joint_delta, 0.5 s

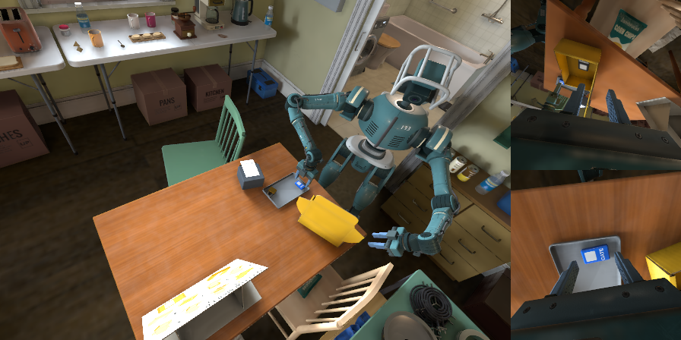R joints 80 52 -107 112 75 -70 74, 396 -220 53, 0 1 -100, 19 98 1, 66. L joints 71 29 -50 50 93 -95 -69, 599 194 215, -6 -59 -81, 100 2 -9, 40. Torso joints 394. Base. Camera 1362 -53 1147, -59 -28 -76, -58 80 16

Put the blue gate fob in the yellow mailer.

R458481490463467535507500 B500500500
